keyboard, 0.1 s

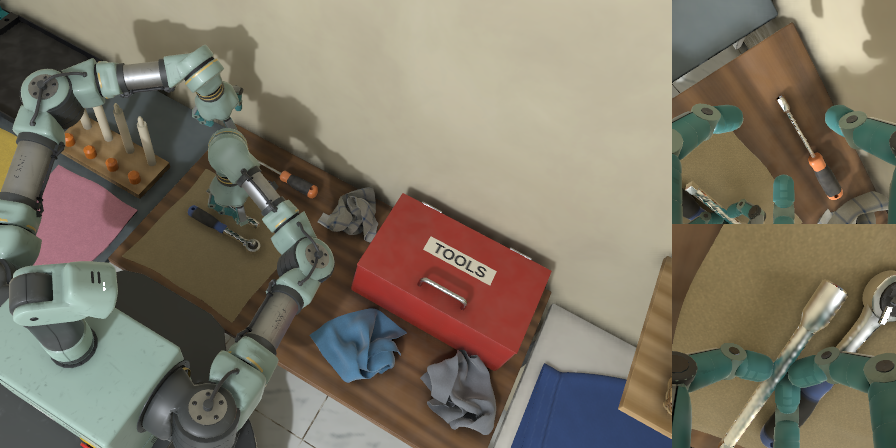R -122 1200 744, 0 100 0, -50 0 -87, 8, tips 0 -17 133, 10 6 131, -3 5 133. L -146 1080 921, 16 95 27, 48 -31 82, 69, tips 0 43 146, 37 -21 146, -37 -21 146. Base. Camera 1232, 9 85 52, 99 -10 0

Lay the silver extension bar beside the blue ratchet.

R> a1 f4 w1 x8
